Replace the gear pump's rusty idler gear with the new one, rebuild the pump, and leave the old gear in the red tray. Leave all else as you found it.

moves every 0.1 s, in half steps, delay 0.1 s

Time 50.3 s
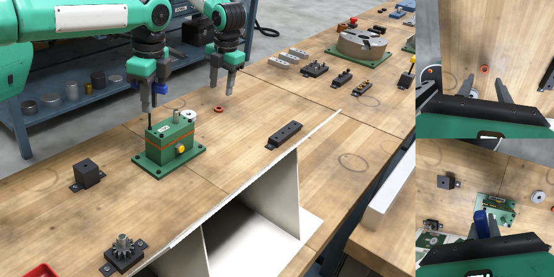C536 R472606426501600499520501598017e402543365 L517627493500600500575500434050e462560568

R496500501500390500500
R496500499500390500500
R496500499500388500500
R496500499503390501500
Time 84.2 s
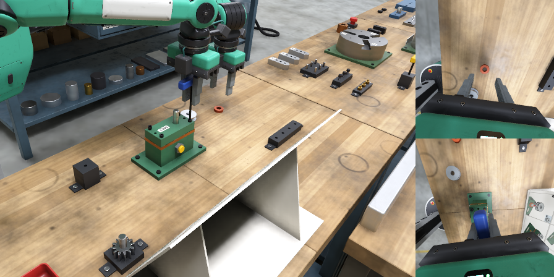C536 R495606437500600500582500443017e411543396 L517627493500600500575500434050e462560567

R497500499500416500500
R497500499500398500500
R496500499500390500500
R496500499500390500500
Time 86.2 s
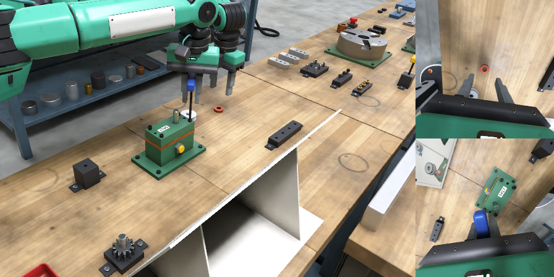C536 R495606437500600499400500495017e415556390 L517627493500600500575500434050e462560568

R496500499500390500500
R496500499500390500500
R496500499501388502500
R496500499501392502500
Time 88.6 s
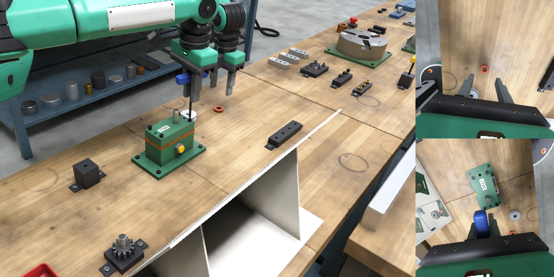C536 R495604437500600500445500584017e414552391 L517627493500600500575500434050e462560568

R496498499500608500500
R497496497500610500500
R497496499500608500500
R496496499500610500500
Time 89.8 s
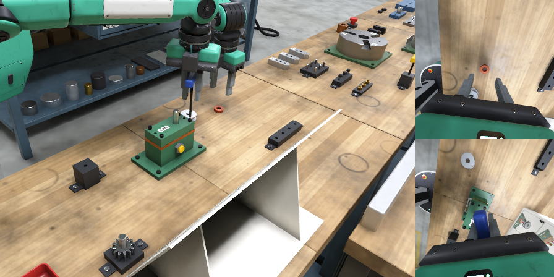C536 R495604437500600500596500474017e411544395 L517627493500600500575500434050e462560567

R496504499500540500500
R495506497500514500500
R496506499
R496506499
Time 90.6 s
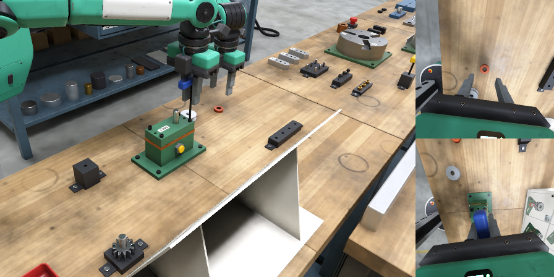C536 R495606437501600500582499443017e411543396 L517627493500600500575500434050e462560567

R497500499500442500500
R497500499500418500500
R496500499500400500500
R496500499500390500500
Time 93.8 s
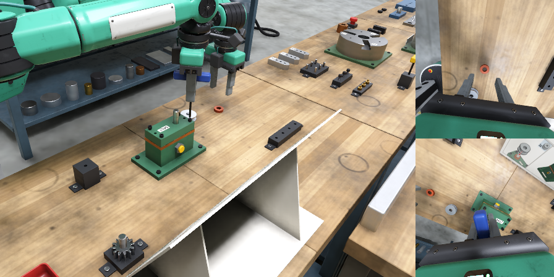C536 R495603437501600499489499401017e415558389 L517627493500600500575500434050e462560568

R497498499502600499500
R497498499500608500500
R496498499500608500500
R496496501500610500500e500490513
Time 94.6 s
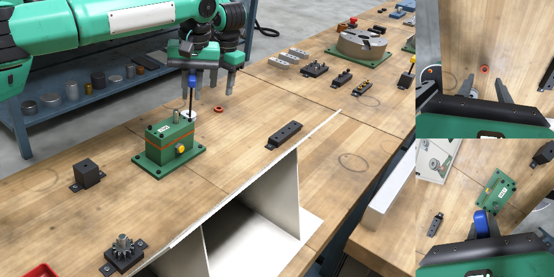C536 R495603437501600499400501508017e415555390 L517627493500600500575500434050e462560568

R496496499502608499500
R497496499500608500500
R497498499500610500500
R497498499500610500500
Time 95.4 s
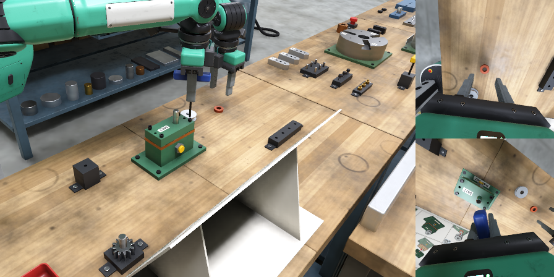C536 R495603437500600500512500599017e413550392 L517627493500600500575500434050e462560568

R497498497498610501500
R497498499498610501500
R496498499500610500500
R496498499499610498500
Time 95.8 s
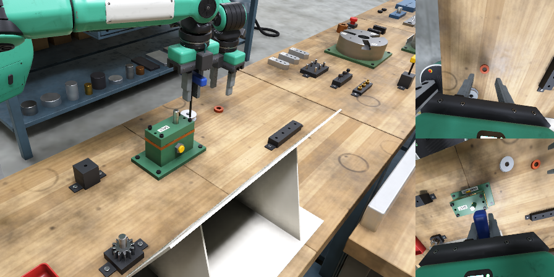C536 R495603437500600499581500559017e413548393 L517627493500600500575500434050e462560568

R495498497500608500500
R496498499500610500500
R497498499500608500500
R496500499500592500500e499490517
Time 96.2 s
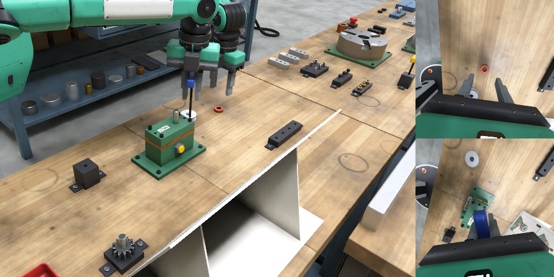C536 R495603437500600500599500483017e412545395 L517627493500600500575500434050e462560568

R496502499500572500500
R496504499500540500500
R496506499
R497506499
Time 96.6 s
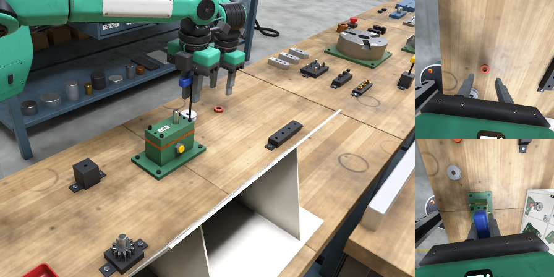C536 R495604437500600500582500443017e411543397 L517627493500600500575500434050e462560567

R497504497499500498500
R496502499
hold
hold
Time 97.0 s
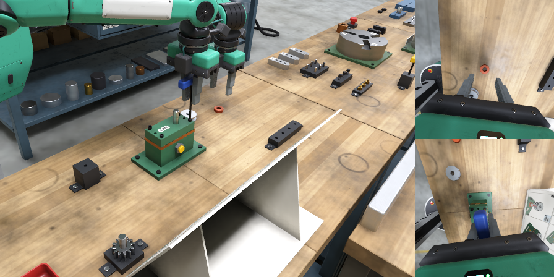C536 R495605437501600500582499443017e411543396 L517627493500600500575500434050e462560567

R496500499501474502500
R496500499501444502500
R496500499500416500500
R496500499500398500500
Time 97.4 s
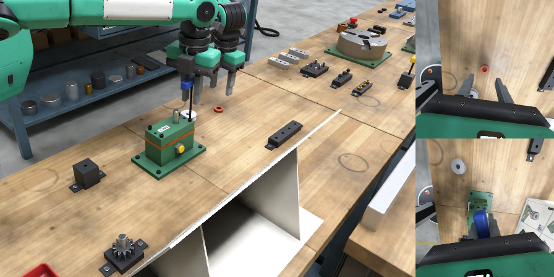C536 R495605437500600499594499467017e411544396 L517627493500600500575500434050e462560567

R496500499500392500500
R497500499501390502500
R497500499501390502500
R496500499500390500500
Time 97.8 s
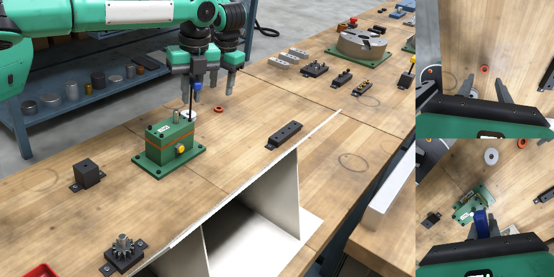C536 R495605437500600499589500545017e413547393 L517627493500600500575500434050e462560567

R496500499502392499500
R496500499502390499500
R496500499501390502500
R496500501500390500500
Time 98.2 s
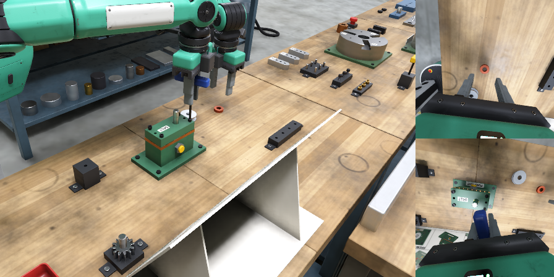C536 R495605437501600500530500595017e413550391 L517627493500600500575500434050e462560567

R496500501500390500500
R496500499500390500500
R496500499501390502500e504514505
R496500499501392502500
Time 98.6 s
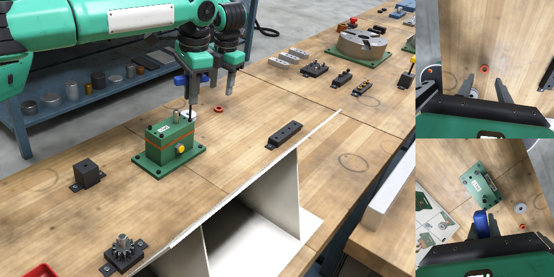C536 R495605437501600499451501587017e414553390 L517627493500600500575500434050e462560567

R496498499501390502500
R496498499500390500500
R496498499502390499500
R496498499500390500500
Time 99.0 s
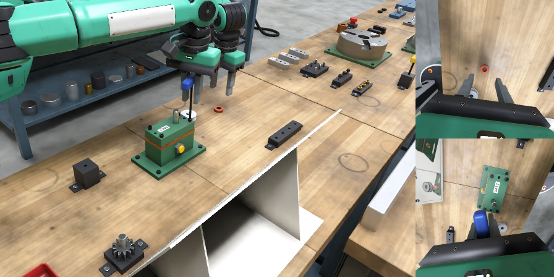C536 R495605437501600499403501525017e415555390 L517627493500600500575500434050e462560568

R496498499501392502500
R496498499501390502500
R496498499500390500500
R496498499500390500500
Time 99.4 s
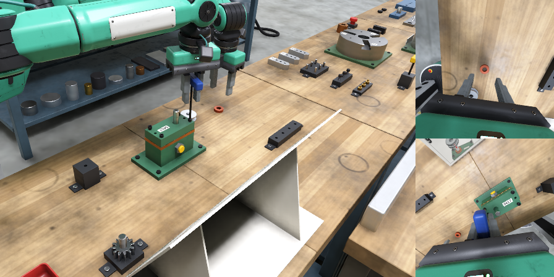C536 R495605437501600500415500447017e415557389 L517627493500600500575500434050e462560568

R496498499500390500500
R496498499501394502500
R496498499501408502500
R496498499500430500500
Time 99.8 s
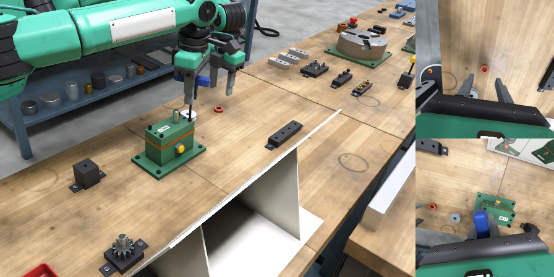C536 R495605437500600500478500403017e416559389 L517627493500600500575500434050e462560568

R496490499500460500500
R496484499500490500500
R496484499500524500500
R496490499500554500500e499490511
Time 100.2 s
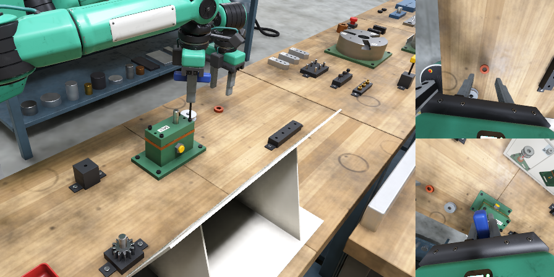C536 R495604437500600500500500400017e416559389 L517627493500600500575500434050e462560568

R497496499500582500500
R497496499500602500500
R496498499500608500500
R496498499501608497500
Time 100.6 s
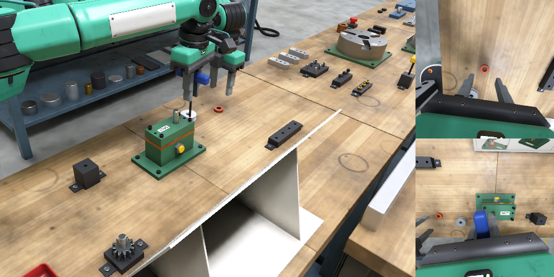C536 R495603437500600499440499420017e415557390 L517627493500600500575500434050e462560568

R496498499499608498500
R497498499500610500500
R498498501502610499500
R498498501502610499500
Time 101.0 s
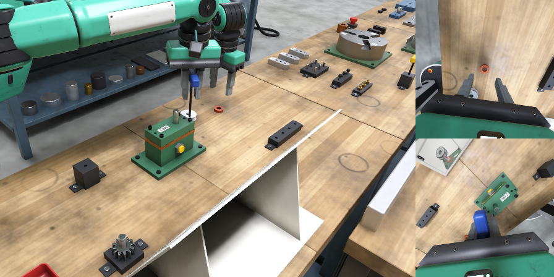C536 R495603437500600500401500487017e415556390 L517627493500600500575500434050e462560567

R495496497500610500500
R496496499500610500500e497488511
R497496499499610498500
R497498499500610500500
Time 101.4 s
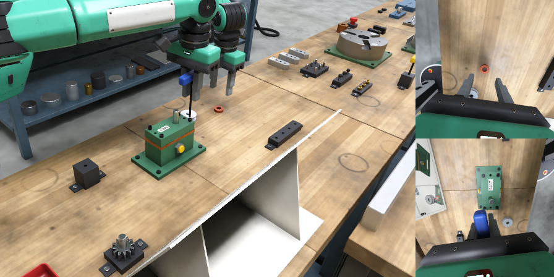C536 R495603437501600500423500563017e414553390 L517627493500600500575500434050e462560568

R496498499500608500500
R496498499500608500500
R496498499500610500500
R497498499500612500500
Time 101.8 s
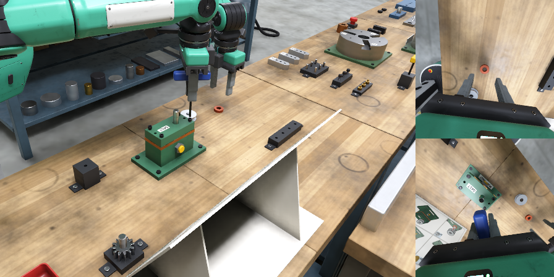C536 R495603437501600500492500600017e414551391 L517627493500600500575500434050e462560568

R497498499500610500500
R496496499500608500500
R495496497500608500500
R497498497500610500500e499488517
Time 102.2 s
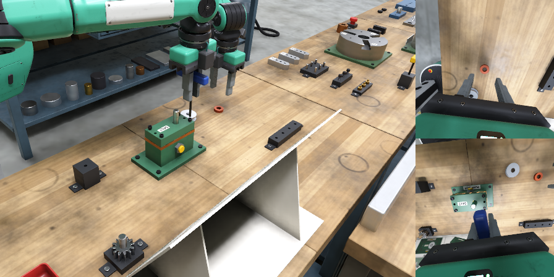C536 R495603437500600500567500574017e413549392 L517627493500600500575500434050e462560568

R497498497500610500500
R496496499500610500500
R496498499500608500500
R496498499500606500500
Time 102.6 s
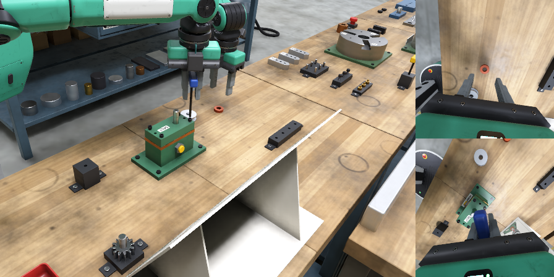C536 R495603437500600500600500502017e412545394 L517627493500600500575500434050e462560567

R496500499500592500500
R496504499500570500500
R496504499500540500500
R496504499
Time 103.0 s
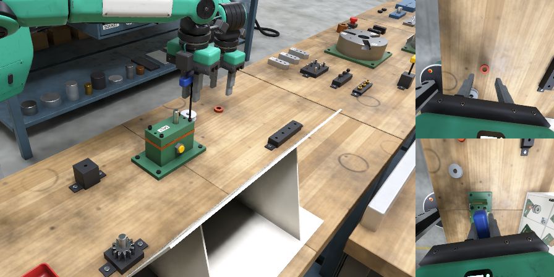C536 R495604437500600500584500445017e411543396 L517627493500600500575500434050e462560567

R497506499
R497506499
R496504499500500500500
hold
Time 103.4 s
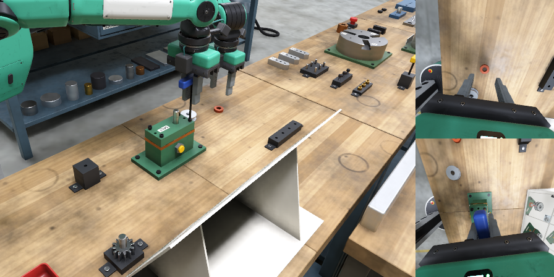C536 R495605437500600500582500443017e411543396 L517627493500600500575500434050e462560567

hold
R496500499500474500500
R497500499500444500500
R497500499501418502500
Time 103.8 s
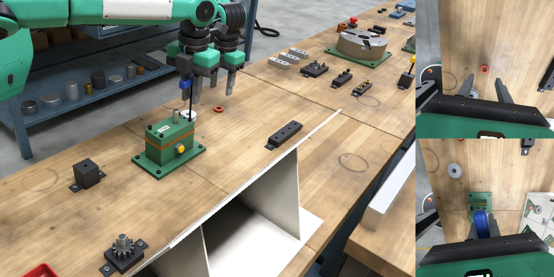C536 R495605437501600499589499454017e411543395 L517627493500600500575500434050e462560567

R497500499501402502500
R496500499500394500500
R496500499502392499500
R496500499502390499500
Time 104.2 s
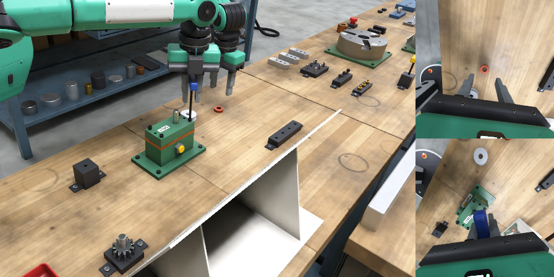C536 R495605437500600499597500523017e412547394 L517627493500600500575500434050e462560567

R496500499500394500500
R496500499500394500500
R496500499500392500500
R496500499500390500500
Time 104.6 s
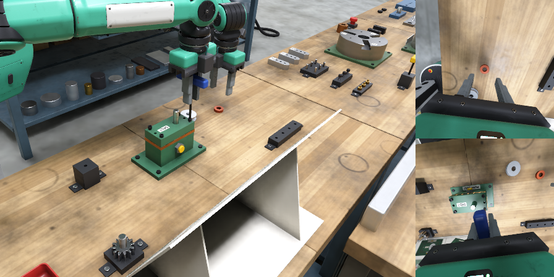C536 R495605437501600499552500585017e413550392 L517627493500600500575500434050e462560567

R496500499501392502500e504514505
R496500499501392502500
R496500499500392500500
R496500499500392500500
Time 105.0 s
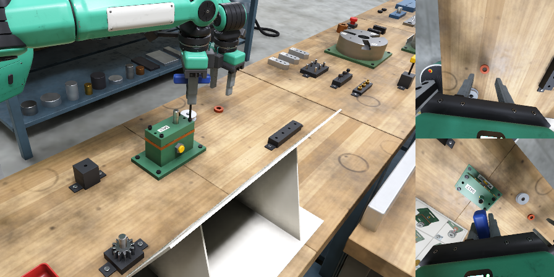C536 R495605437501600499475501597017e414551391 L517627493500600500575500434050e462560568

R496500499501394502500
R496500499501394502500
R496500499501392502500
R496500499502392499500
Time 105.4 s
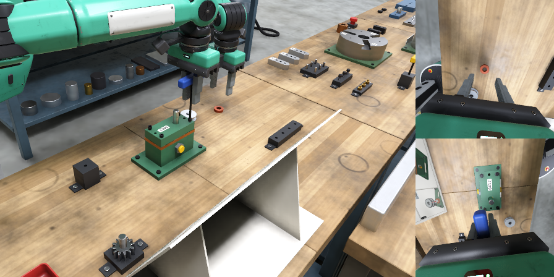C536 R495605437501600499414501551017e414554390 L517627493500600500575500434050e462560568

R496498499500394500500
R496500499500392500500
R496500499501394502500
R496498499501394502500
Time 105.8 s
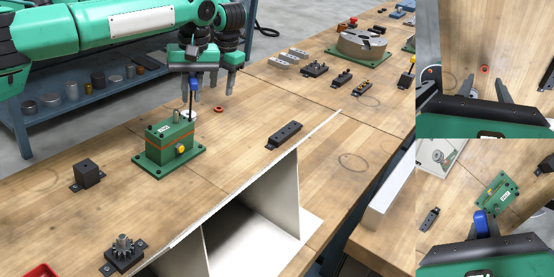C536 R495605437501600499403501475017e415557389 L517627493500600500575500434050e462560567

R496498499501392502500
R496498499500392500500
R496498499500392500500
R496498499500394500500
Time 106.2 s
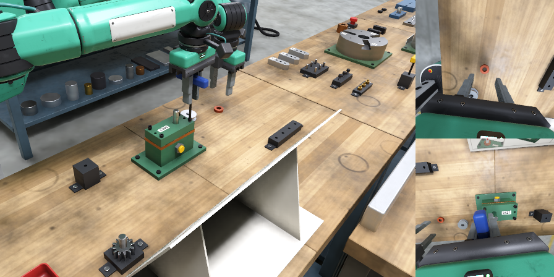C536 R495605437501600499450500413017e415559389 L517627493500600500575500434050e462560568

R496498499500396500500
R496498499500410500500
R497498499501434502500
R497490499501478502500e500494513
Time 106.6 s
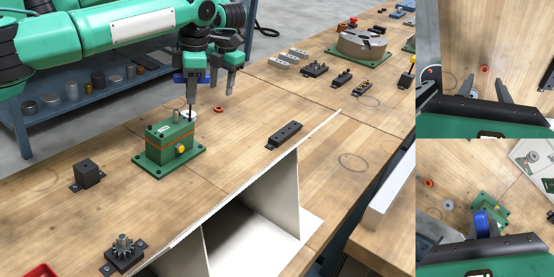C536 R495605437501600500518499402017e416560388 L517627493500600500575500434050e462560568

R496482499500518500500e497484511
R496474499499538498500e499490511
R496474499500546500500e497494511
R497466499500564500500
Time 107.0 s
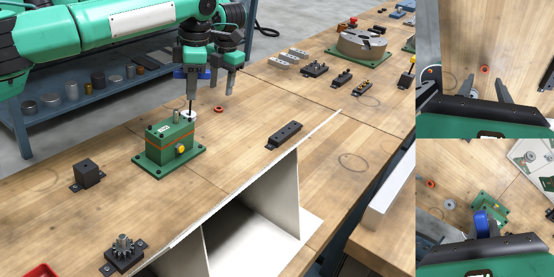C536 R495602437500600500505500400017e415558389 L517627493500600500575500434050e462560568

R497458499500584500500
R494464502499596498500
R492478502499602498500
R490490503502602499500
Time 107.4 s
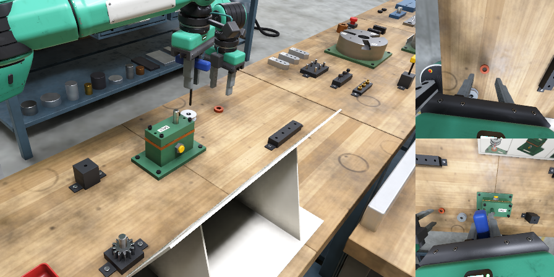C536 R495595438501600499446500416017e415554392 L517627493500600500575500434050e462560568

R490496503502604499500
R490500503500602500500
R491500505500604500500
R491498505500604500500
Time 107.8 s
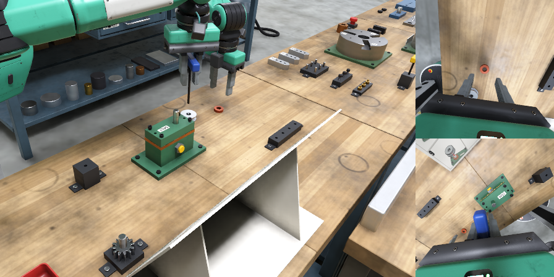C536 R494595438500600500403500477017e414552391 L517627492500600500575500434050e462560567

R490498503500604500500e496488508
R490500503500604500500
R490500503500604500500
R489500506499604498500
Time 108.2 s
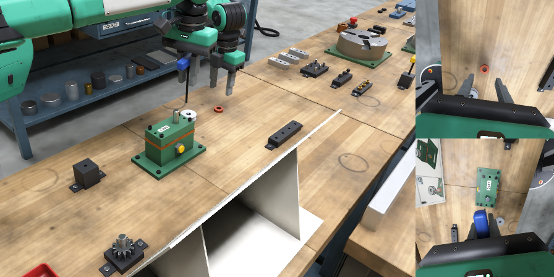C536 R492595439500600500414500551017e413549391 L517627493500600500575500434050e462560568

R491500505499604498500
R490498503500604500500
R490498503500604500500
R491498505500604500500
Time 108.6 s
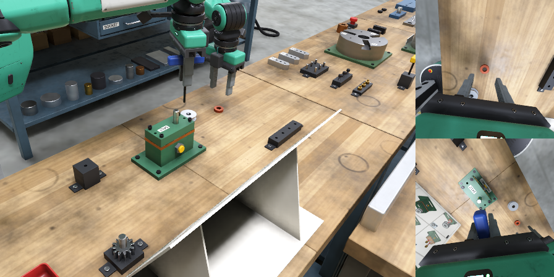C536 R491595440500600499473501596017e412546391 L517627493500600500575500434050e462560568

R491500505500604500500
R489500504500604500500e495484512
R490498503499604498500
R491498505499604498500
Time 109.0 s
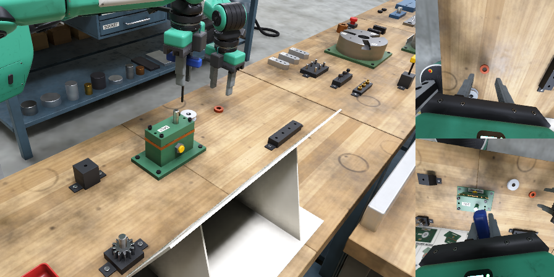C536 R490595442500600500548500588017e411543392 L517627493500600500575500434050e462560567

R491500505500604500500
R490500503500604500500
R490498503500604500500
R490498503500600500500
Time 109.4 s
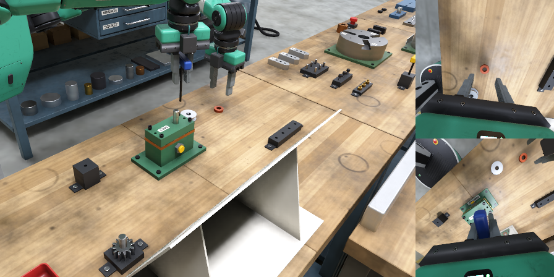C536 R489596443501600499595500530017e409539394 L517627493500600500575500434050e462560567

R490500503500592500500
R492498502500570500500
R494498502500546500500
R496498499500524500500
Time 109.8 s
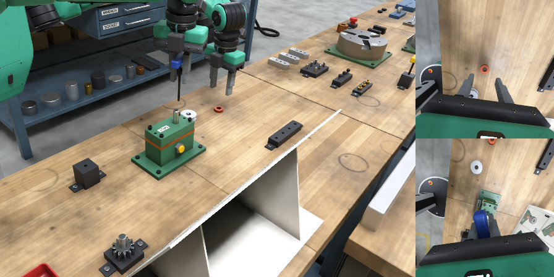C536 R488596444500600499596500472017e408536396 L517627493500600500575500434050e462560567

hold
hold
R496496499502500499500
hold
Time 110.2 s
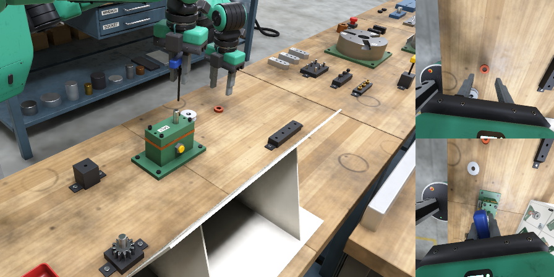C536 R487596444500600499594500465017e407535396 L517627493500600500575500434050e462560567

R497498499
hold
hold
R496504499499510498500
R496512499499522498500
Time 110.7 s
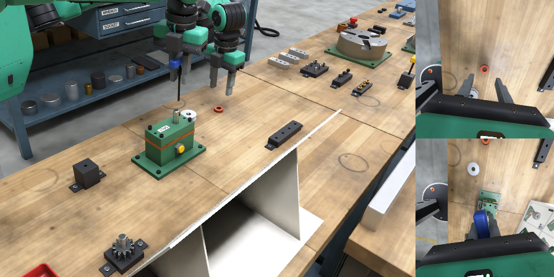C536 R488596444500600500594500465017e407535396 L517627493500600500575500434050e462560567

R497520499500534500500
R498526501500542500500
R497530499500536500500
R496528499500522500500
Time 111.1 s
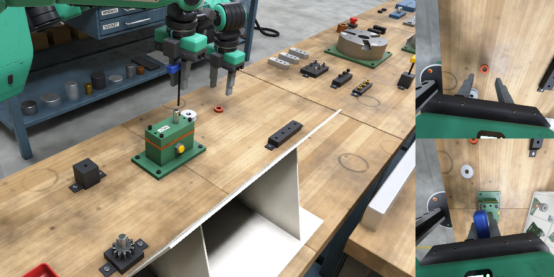C536 R488601444500600500583500444017e407536397 L517627493500600500575500434050e462560567

R496522499500510500500
R496516501
hold
R497502499
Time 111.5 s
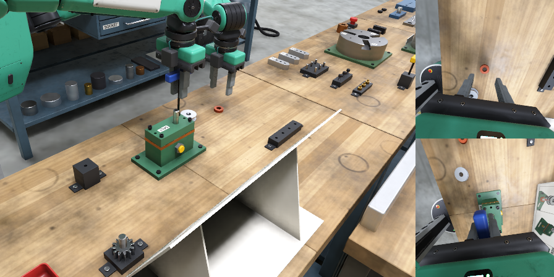C536 R488606444500600500577500436017e408537396 L517627493500600500575500434050e462560567

hold
hold
R497500499500474500500e503506503
R497500499500446500500
R496500499500420500500
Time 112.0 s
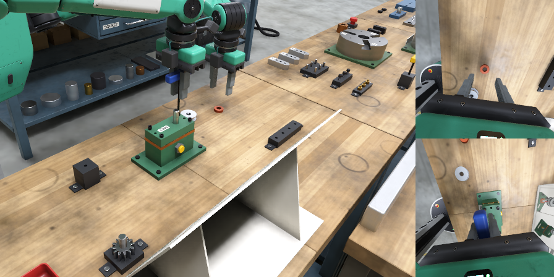C536 R488606444500600500581500442017e408537397 L517627493500600500575500434050e462560567

R496500499500404500500
R497500499500396500500
R497500499502394499500
R497500499502394499500
